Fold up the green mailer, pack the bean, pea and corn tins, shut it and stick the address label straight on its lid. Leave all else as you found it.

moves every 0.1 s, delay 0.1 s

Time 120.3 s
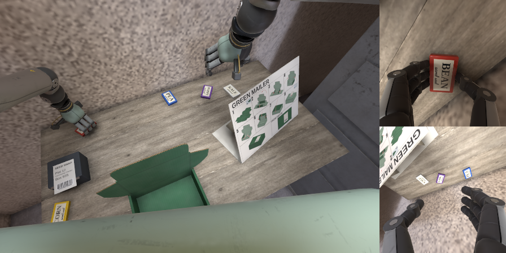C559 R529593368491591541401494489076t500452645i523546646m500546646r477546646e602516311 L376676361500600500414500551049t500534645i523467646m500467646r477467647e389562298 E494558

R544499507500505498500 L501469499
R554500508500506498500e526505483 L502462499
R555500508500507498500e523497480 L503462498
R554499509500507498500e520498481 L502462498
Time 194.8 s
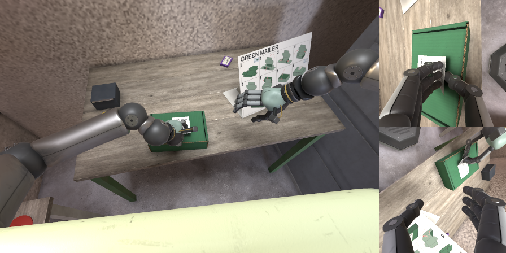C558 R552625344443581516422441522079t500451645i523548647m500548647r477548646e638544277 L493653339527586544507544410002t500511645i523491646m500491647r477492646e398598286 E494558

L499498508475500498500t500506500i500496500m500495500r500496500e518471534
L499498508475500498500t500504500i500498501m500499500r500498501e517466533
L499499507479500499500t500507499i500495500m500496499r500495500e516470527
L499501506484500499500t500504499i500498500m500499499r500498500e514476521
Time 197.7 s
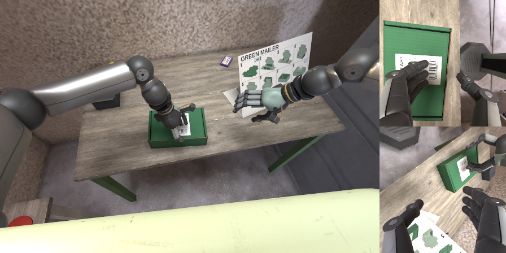C558 R552625344444581516422441522079t500451645i523548647m500548647r477548646e638544276 L492650338530596498507496400057t500538645i523463647m500463647r477463646e406572306 E494558

hold
L500505523501500511500t500499500i500501500m500501500e534482519
L500510546501501522500t500496500i500504500m500504500r500504500e571460534
L500509545501501521500t500495500i500505500m500505500r500505500e573466526
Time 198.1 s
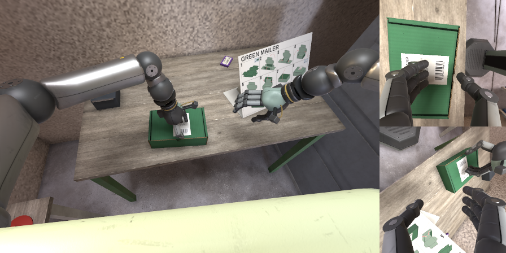C558 R552624344444581516422441522079t500451645i523548647m500548647r477548646e639544276 L493652348514599498507498400055t500537645i523464647m500464647r477463646e422564314 E494558

L499510532501500515500i500505500m500505500r500505500e554486510
L498512515501499508500t500495500i500505500m500505500r500505500e534500503
L497511503t500495500i500505500m500505500r500505500
L496507498501500500500t500499500i500500501m500500501r500500501
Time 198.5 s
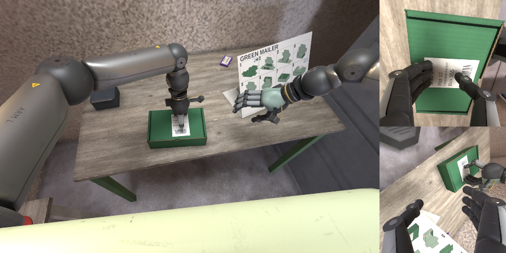C558 R551625344443581516422441522079t500451645i523548647m500548647r477548646e637544276 L492657358500600500507500400044t500532645i523471646m500470646r477470646e435561316 E494558

L497506496t500497499i500501500m500501500r500501500
L498499495t500497500i500502500m500502500r500501500
L498492492i500502500r500502500
L500493485t500498500
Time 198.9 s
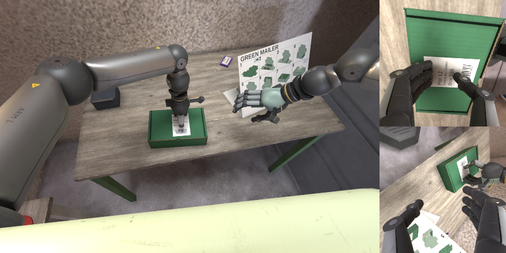C558 R551625344444581516422441522079t500451645i523548647m500548647r477548646e637544276 L492656357500600500507500400041t500530644i523471646m500471646r477470646e435561316 E494558

L501500477t500498500i500502500m500502500r500502500
L500507481t500500501i500501500m500501500
L499510492
L500507499t500501500
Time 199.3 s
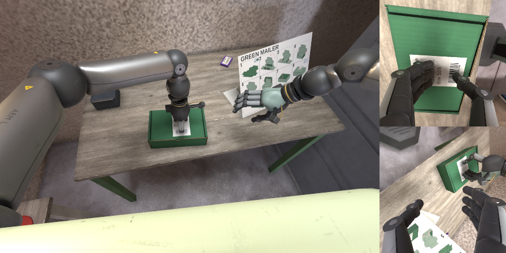C558 R552625344444581517422441522079t500451645i523548647m500548647r477548646e638544276 L492657351500600501507501400037t500529645i523474646m500473646r477473646e431563316 E494558

Li500499501m500499501
Li500498501
Lm500498501r500499501
hold
Li500496501m500497501
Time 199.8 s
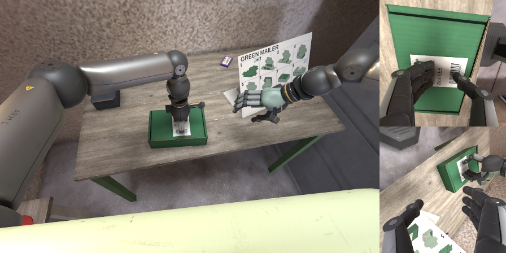C558 R552625344444581516422441522079t500451645i523548647m500548647r477548646e638544277 L492657351500600501508501400037t500529645i523475646m500474646r477474646e432563316 E494558

L500504498i500496502m500496502r500498502
L500494498e503493502
L499482498499501499500t500502500i500494502m500494502r500496502e499480504
L487474497500503498500t500503500i500496500m500496500r500497500e481476501
L472473493501506496500t500501500i500500499m500500499r500500499e463478497
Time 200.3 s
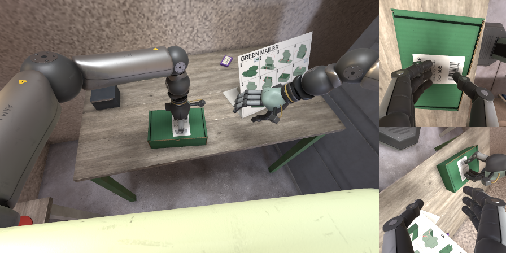C559 R551625344443581516422441522079t500451645i523548647m500548647r477548646e637544276 L490651350501600501505501400043t500530645i523470648m500469648r477470648e427556316 E494558

L459477489501509494500t500504500i500498499m500498499r500497499e448482490
L451481488501512493500t500501500i500500499m500500499r500499499e441488483
L448483488501512493500t500505500i500496500m500496500r500496500e440491476
L448483489502512493500t500502500i500499500m500499500r500499500e441491470
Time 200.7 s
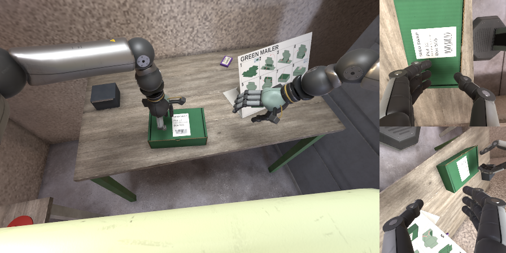C558 R551625344444581516422441522079t500451645i523548647m500548647r477548646e638545276 L474643346510600502491503400046t500532645i523469647m500469647r477469647e409551312 E494558

L449484489502512493500t500505500i500496500m500496500r500496500e446491467
L449484488502512493500t500501500i500499500m500499500r500499500e450492463
L449483488502512493500t500504500i500496500m500496500r500495500
L450485488502512493500t500507500i500493500m500493500r500493500
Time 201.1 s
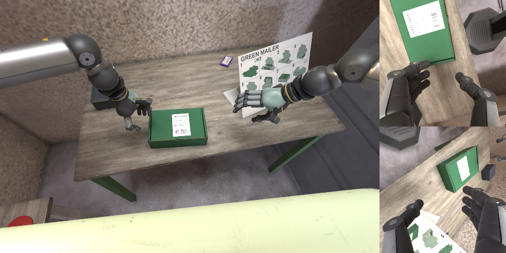C558 R552625344443581516422441522080t500451645i523548647m500548647r477548646e638544276 L451636342521598503474508404051t500535645i523466647m500466647r477466647e383546296 E494558

L469490493501508495500t500510500i500490500m500490500r500490500
L489496498t500512500i500488500m500488500r500489500
Lt500510500r500491500
L502500500
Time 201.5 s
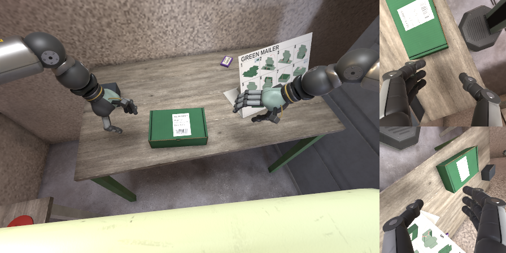C558 R552625344444581516422441522080t500451645i523548647m500548647r477548646e638544276 L440632340527596502465511407074t500546645i523455647m500454647r477455647e373545285 E494558

hold
hold
hold
L499499498
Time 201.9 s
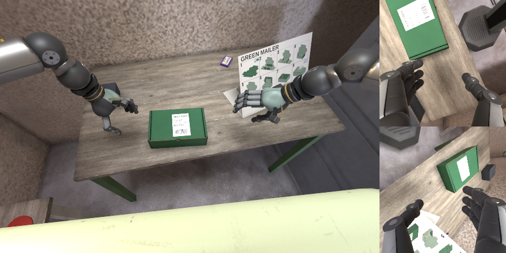C558 R552625344444581516422441522080t500451645i523548647m500548647r477548646e638544276 L440632340526596502466511407079t500549645i523453647m500453647r477452647e373545285 E494558

hold
hold
hold
hold
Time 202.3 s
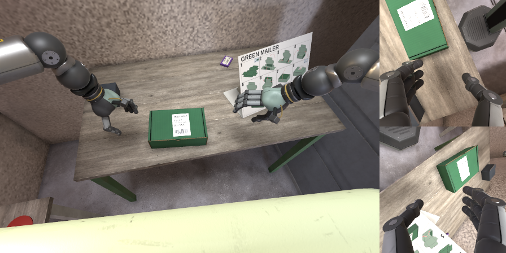C558 R552625344444581516422441522080t500451645i523548647m500548647r477548646e638544276 L440632340526596502466511407079t500549645i523453647m500452647r477452647e372545285 E494558

hold
hold
hold
L500500499
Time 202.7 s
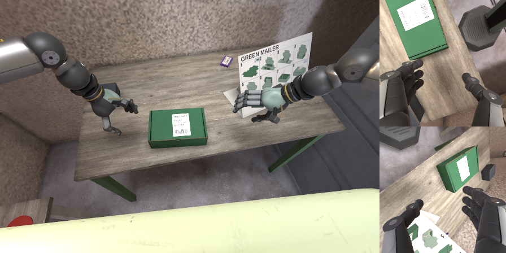C558 R552625344444581516422441522080t500451645i523548647m500548647r477548646e638544276 L440632340526596502466511407079t500549645i523453647m500452647r477452647e373545285 E494558

done
